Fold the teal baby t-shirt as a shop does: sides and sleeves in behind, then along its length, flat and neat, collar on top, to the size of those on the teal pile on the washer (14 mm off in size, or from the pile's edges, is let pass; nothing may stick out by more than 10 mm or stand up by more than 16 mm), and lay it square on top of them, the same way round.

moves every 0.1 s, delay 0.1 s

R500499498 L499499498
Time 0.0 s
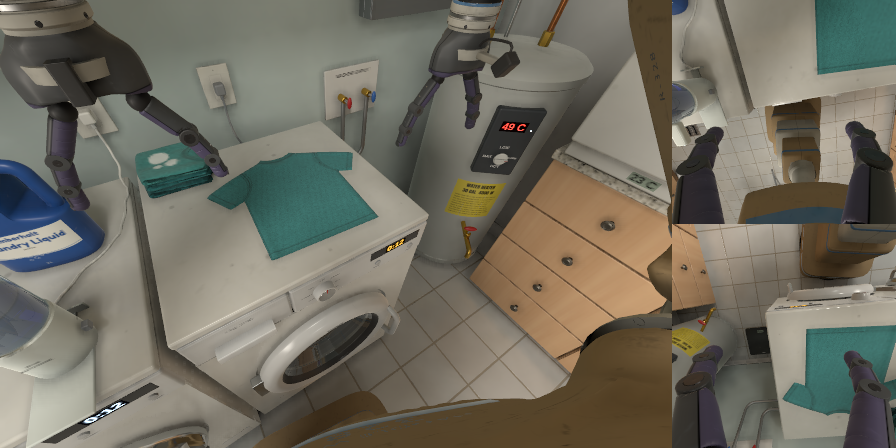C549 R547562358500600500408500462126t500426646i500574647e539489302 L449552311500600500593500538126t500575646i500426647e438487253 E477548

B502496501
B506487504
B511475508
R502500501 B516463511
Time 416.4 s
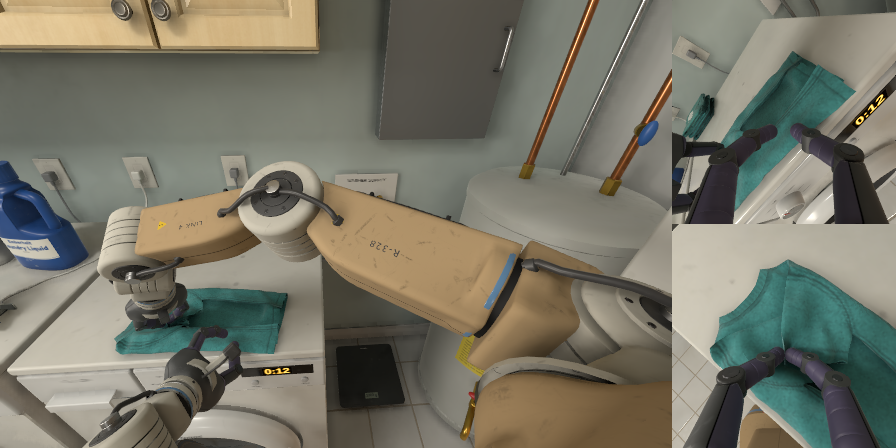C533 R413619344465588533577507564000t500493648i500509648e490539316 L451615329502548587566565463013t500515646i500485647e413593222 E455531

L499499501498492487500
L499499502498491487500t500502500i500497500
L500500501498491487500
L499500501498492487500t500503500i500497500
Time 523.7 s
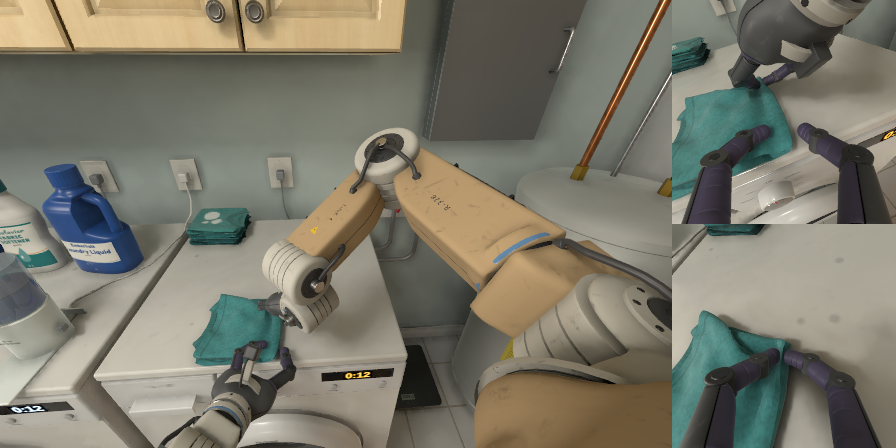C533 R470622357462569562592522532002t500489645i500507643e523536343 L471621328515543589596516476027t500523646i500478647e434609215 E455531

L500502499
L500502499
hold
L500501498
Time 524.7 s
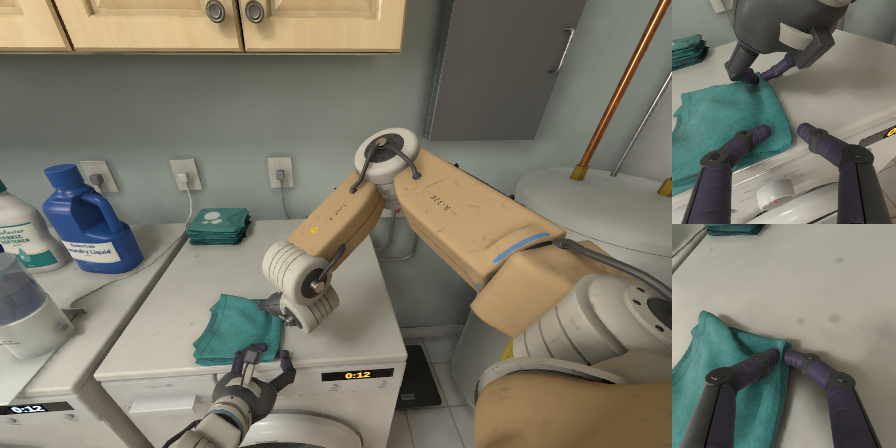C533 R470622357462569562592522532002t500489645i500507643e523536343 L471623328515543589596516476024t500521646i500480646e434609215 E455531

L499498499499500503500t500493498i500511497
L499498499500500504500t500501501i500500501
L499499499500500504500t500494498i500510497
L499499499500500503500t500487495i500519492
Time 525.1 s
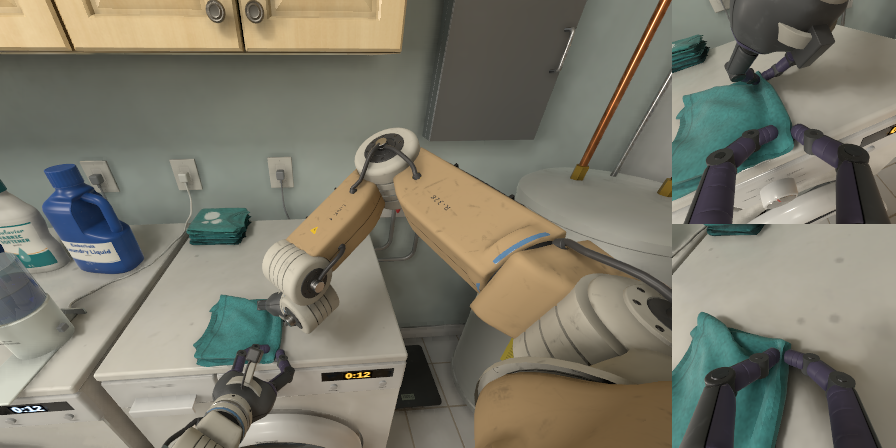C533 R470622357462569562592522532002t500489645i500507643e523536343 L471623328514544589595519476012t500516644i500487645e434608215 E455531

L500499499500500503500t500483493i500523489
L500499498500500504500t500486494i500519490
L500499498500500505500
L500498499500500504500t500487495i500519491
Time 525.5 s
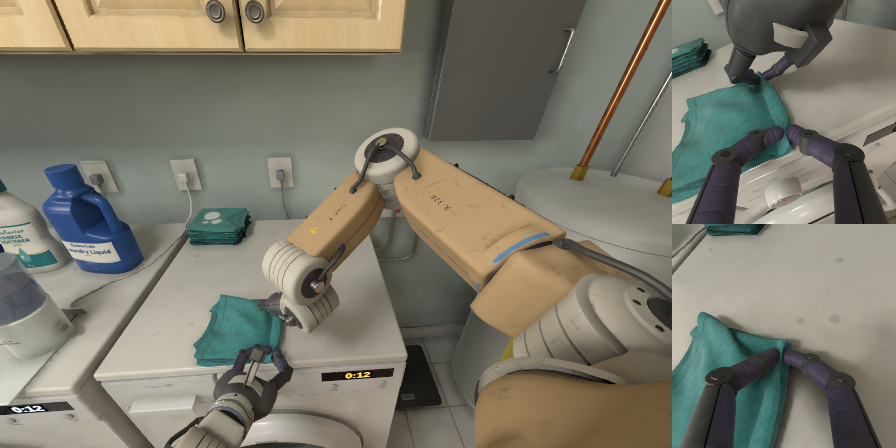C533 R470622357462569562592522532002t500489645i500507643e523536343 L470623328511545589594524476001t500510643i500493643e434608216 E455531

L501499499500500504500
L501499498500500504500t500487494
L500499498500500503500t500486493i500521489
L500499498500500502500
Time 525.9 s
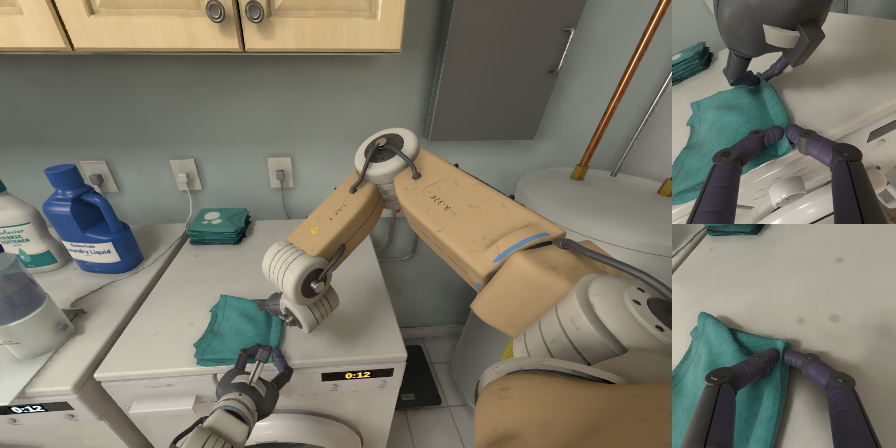C533 R470622357462569562592522532002t500489645i500507643e523536343 L470623328508545589592530476000t500510644i500493644e433607217 E455531

L501499499
L501498499t500485493
hold
hold
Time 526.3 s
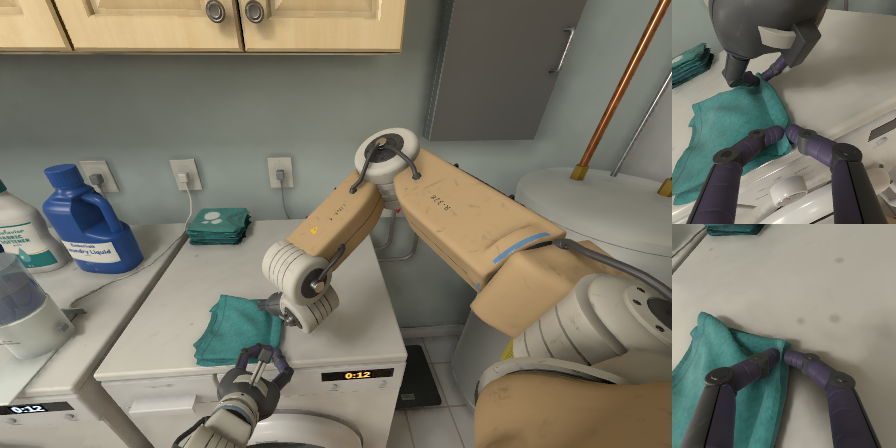C533 R470622357462569562592522532002t500489645i500507643e523536343 L471623328508546589592532476000t500509644i500493644e433607218 E455531

L500498498e497500503
hold
L500498499
hold
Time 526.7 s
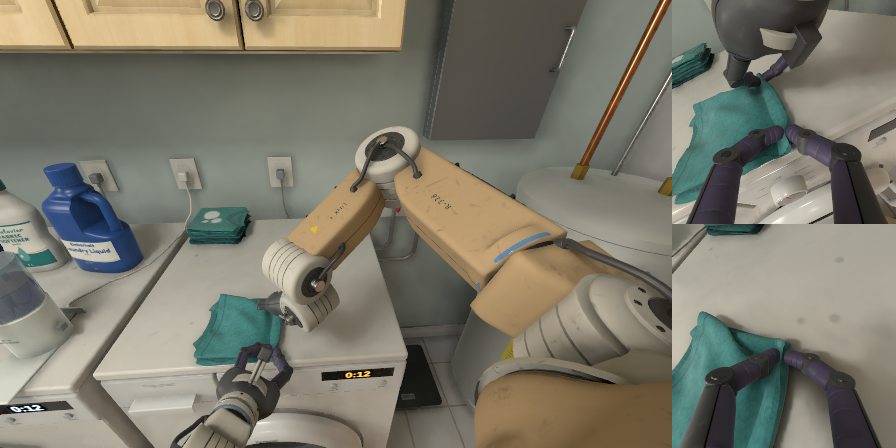C533 R470621357462569562592522532002t500489645i500507643e523536343 L471622328508546589592532476000t500509644i500493644e432606218 E455531

hold
R500495498 L499495498500500499500
R500491498500501498500 L499492498500500498500
R500490499 L498490499
R499490499500501498500 L498489499500500498500
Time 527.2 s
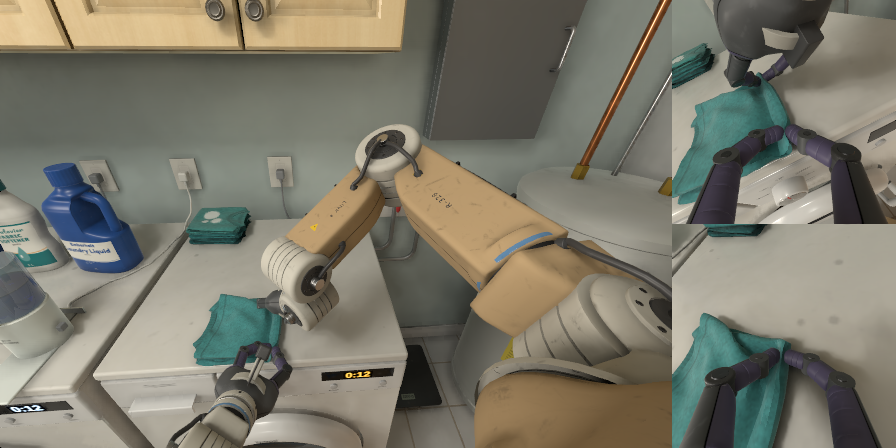C533 R470619357463570562593521531002t500489645i500507643e522534343 L470620328508546589592530476000t500509644i500493644e432606218 E455531

R500490499500501498500 L499490499
R499490498500501498500 L499490499500500498500
R499491498 L498489499
R499491498 L498489498501500499500
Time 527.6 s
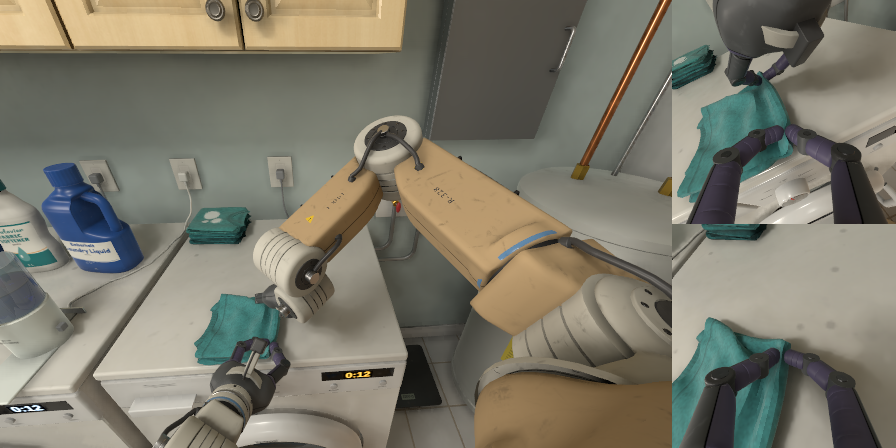C533 R469616357466571562593519530002t500489645i500507643e522531342 L470617328510546588593528476000t500509644i500493644e433606218 E455531

R499491498e500492498 L498490498501500499500
R499490498e498489496 L498490499
R499490498e497488495 L498490499500500498500
R500491499e499490496 L499490499
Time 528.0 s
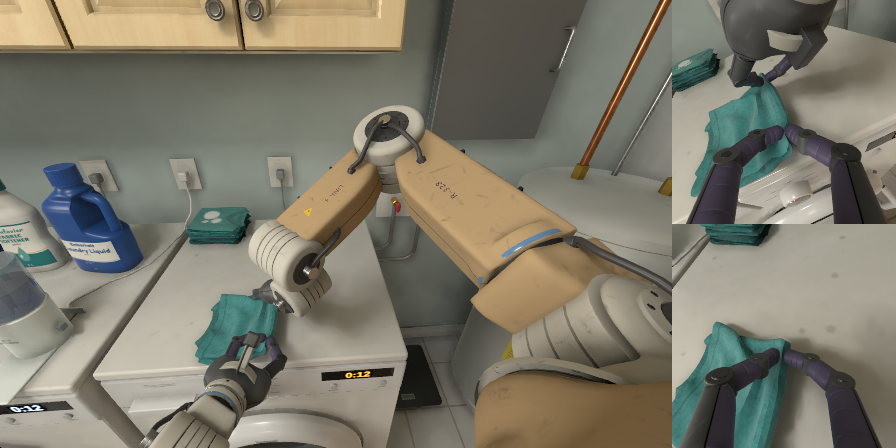C533 R469612357466571562594519530002t500489645i500507643e521527340 L469613328510545589593527476000t500509644i500493644e433606218 E455531

hold
R500497498
R500498498
hold
R500497499 L499498498
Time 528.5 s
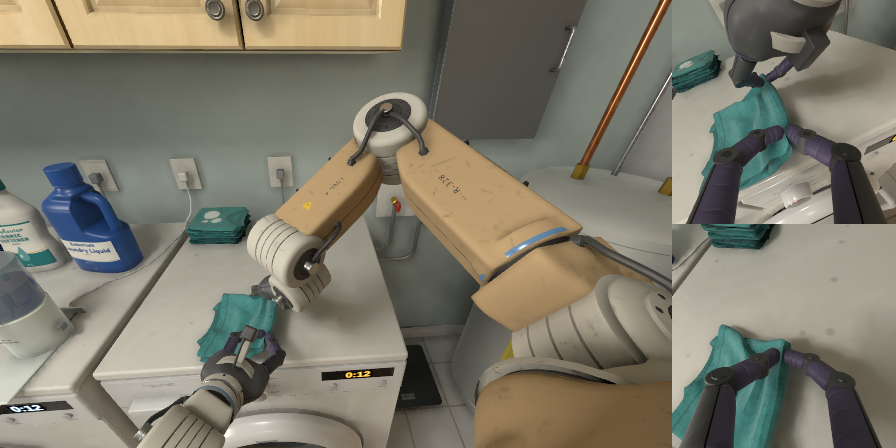C533 R469611357466571562594519530002t500489645i500507643e521525340 L469611328511545589594525476000t500509644i500493644e433606219 E455531

R500493499501500499500 L498493498500501498500e497498501
R499489499501500498500 L498489499501501497500e496496502
R498486498500501497500 L498486499501501497500e496496503
R498486499500501497500 L497486499501501496500e497497504
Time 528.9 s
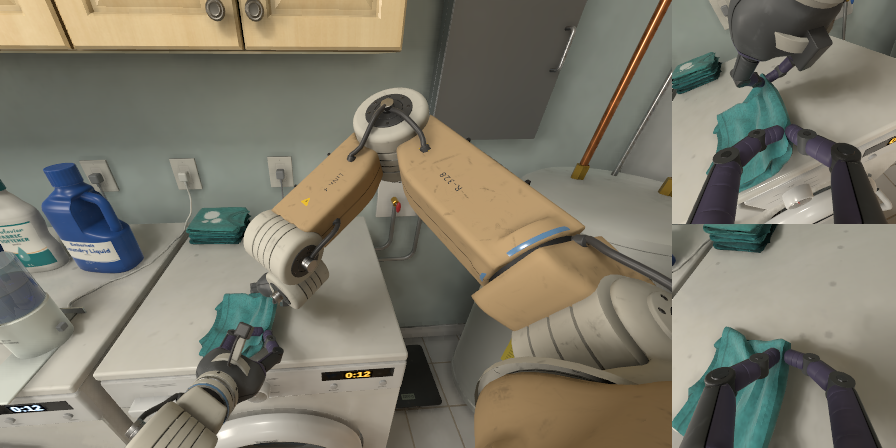C533 R469608358467571562594517530002t500489645i500507643e521524339 L468609328513544589594523475000t500509644i500493644e432605219 E455531

R499486499500501497500 L498486499500501496500e500498503
R499486499501501497500e498487493 L498486499500501496500e502498503
R499486498e497485491 L498486499501501496500e501498503
R499486498500501497500e498485492 L497487499501501496500e498497504
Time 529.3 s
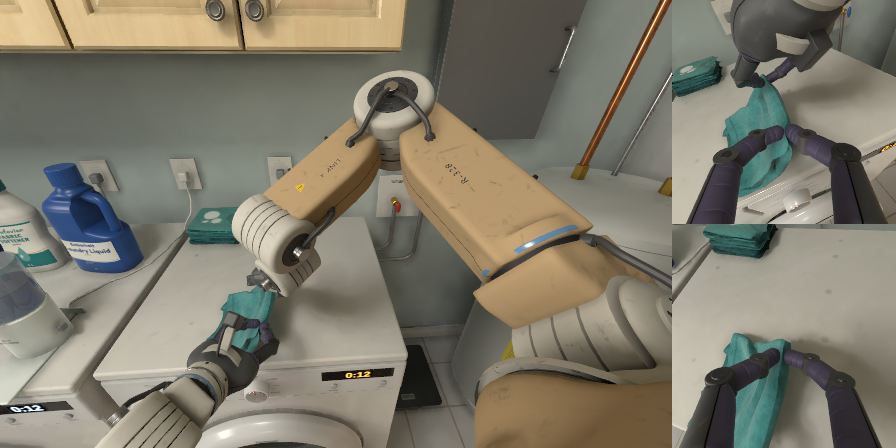C533 R468603358471572563595513529002t500489645i500507644e520517336 L467603329517543589595517474000t500509644i500493644e431604220 E455531

R499486499500501497500e500488494 L498486499501501496500e497495505
R500486499500500497500e500491495 L499486499500501497500e497495506
R500486499501500497500e500490495 L499486499500501497500e497494506
R500485499501501498500e500489493 L500486499501501497500e496494506
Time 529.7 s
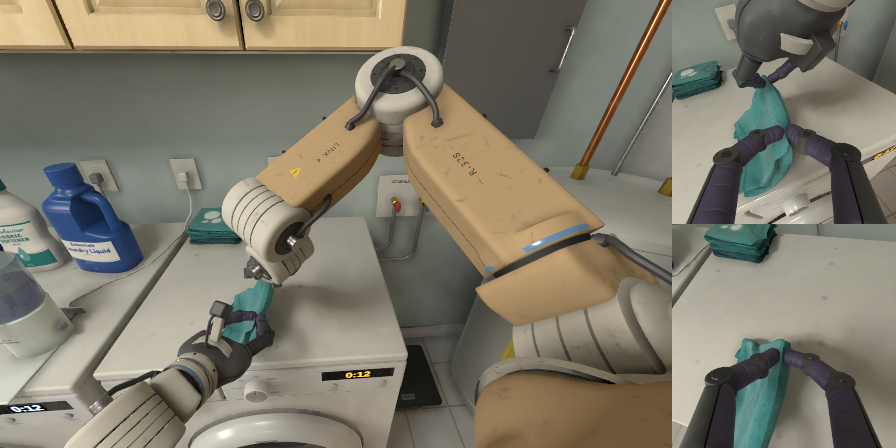C533 R468597358474573563595509528002t500489645i500507644e520512333 L466597329520541589595513473000t500509644i500493644e430602222 E455531

R500486499500501498500e500488492 L500486499501501497500e495494506
R500487499e501488493 L500487499500501497500e496493507
R500486499500500498500 L500486499
R501486499 L500486499500501498500i500521489
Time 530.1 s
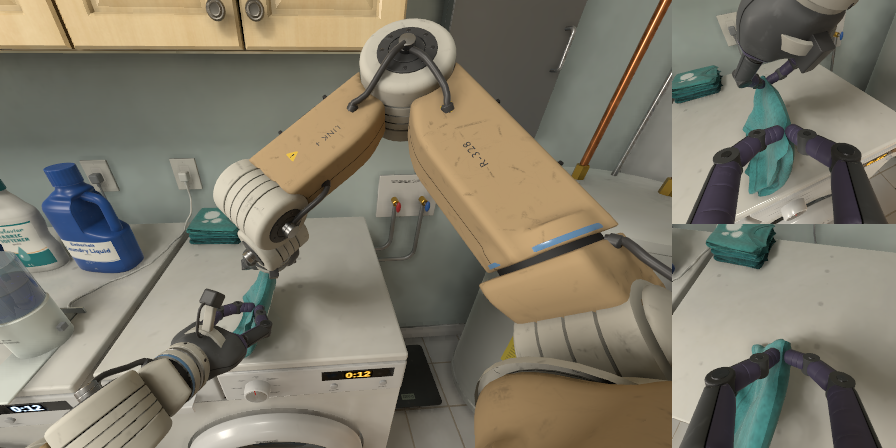C533 R468592358477574563596507528002t500489644i500507644e521507330 L467592329523540589595509472000t500509644i500493644e429600225 E455531

R501486499500501499500 L500486499501501498500e499495506
R501486499500501499500 L500486499501501497500e496493507
R500486498501501498500 L500486498e494491507
R501486498 L500486498500500498500e494490507
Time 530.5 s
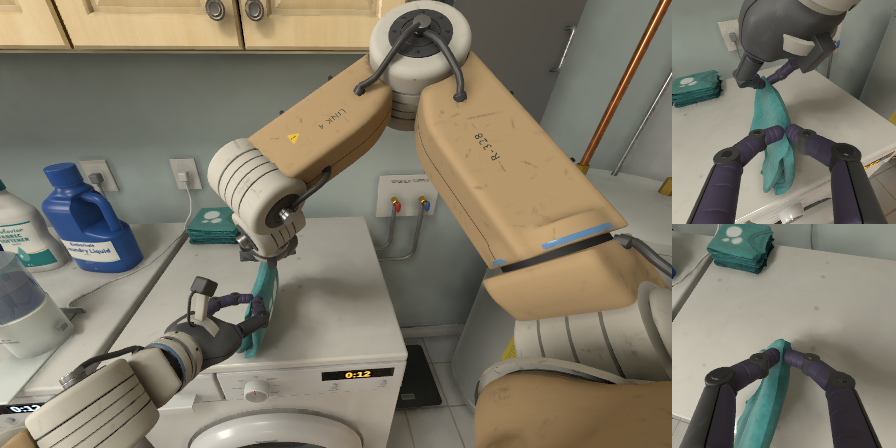C533 R468588358478574564596505527002t500489644i500507644e522505329 L466587329525539589595506471000t500509644i500493644e429598226 E455531

R501486498500500498500 L501486499500500498500e495490507
R502486499 L501486499500501497500e495490508
R502487499500501498500 L501486499e494490507
R501487499e501492492 L500487499500500498500e494491506
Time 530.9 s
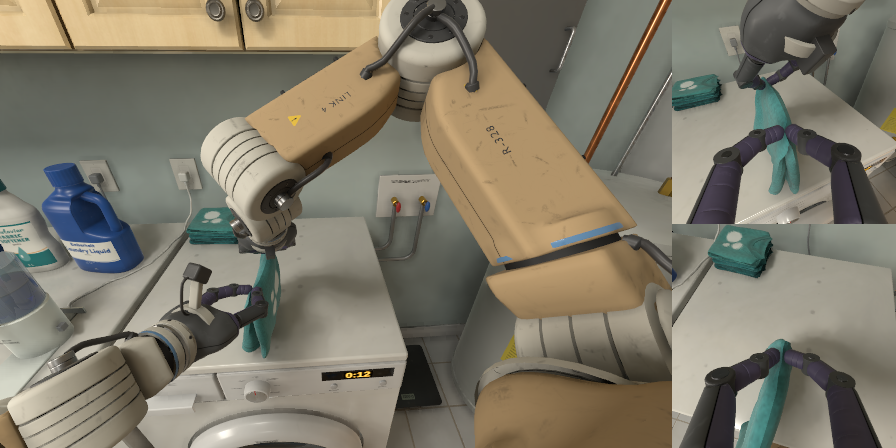C533 R469583358480574564596503527002t500489644i500507644e524502327 L467582329526538589595503470000t500509644i500493644e427595229 E455531

R500490498e500493493 L500491499e496494504
hold
hold
hold
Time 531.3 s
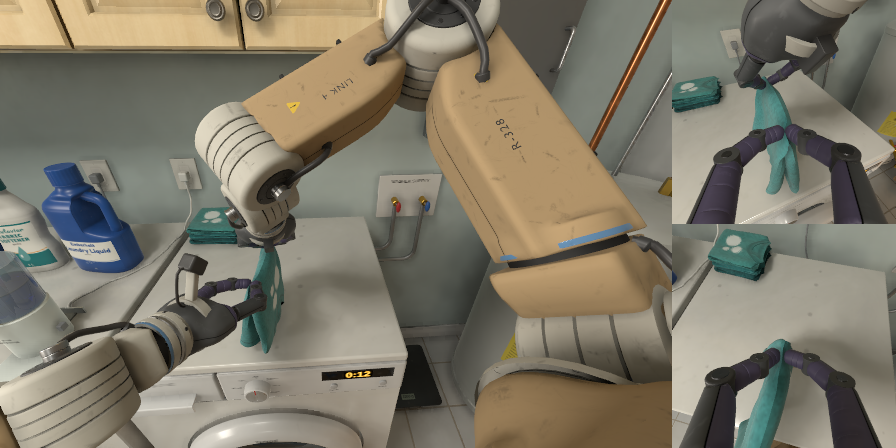C533 R469580358481575564597502526002t500489644i500507644e524499325 L467580329527537589596502470000t500509644i500493644e426592231 E455531

hold
L500498498
hold
hold
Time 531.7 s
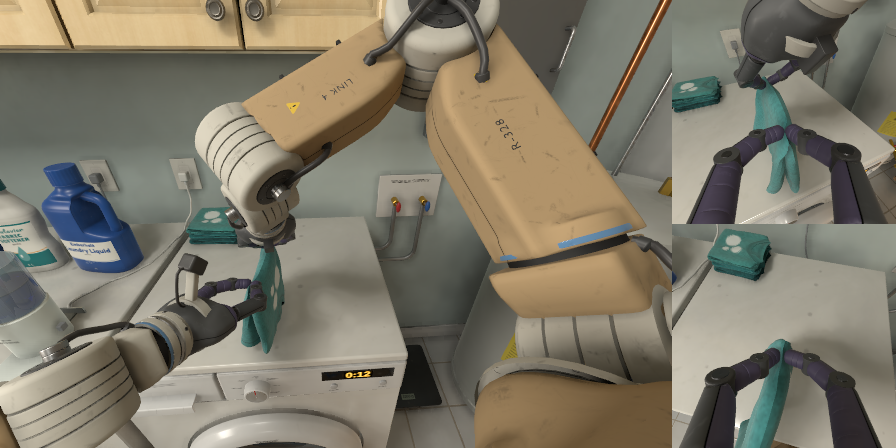C533 R469580358481575564597502526002t500489644i500507644e524499325 L467580329527537589595502470000t500509644i500493644e426592231 E455531

hold
hold
hold
hold
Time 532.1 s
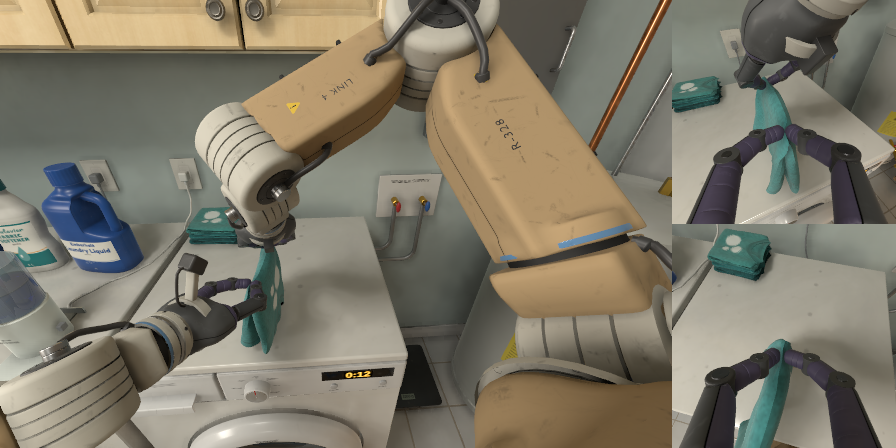C533 R469580358481575564597502526002t500489644i500507644e524499325 L467580329527537589595502470000t500509644i500493644e426592231 E455531

hold
R497500499 L497500498501500499500
R494502499500500499500 L493502499501500498500
R491504499500500498500 L491504499501500497500
R491503498 L491504498501500497500
R491503498500500499500 L491504498501500498500
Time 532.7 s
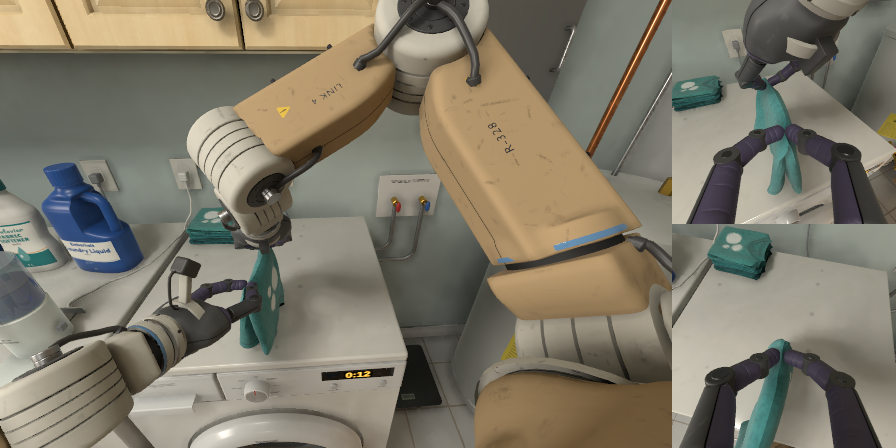C533 R467581359483575564597500526002t500489644i500507644e522500325 L465581329528536589596500470000t500509644i500493644e425593229 E455531

R491503498 L491503499501500498500
R491504499501500499500 L491504499501499497500
R490504499501499499500 L490504498501499497500
R490503498501499498500 L489503498501500497500
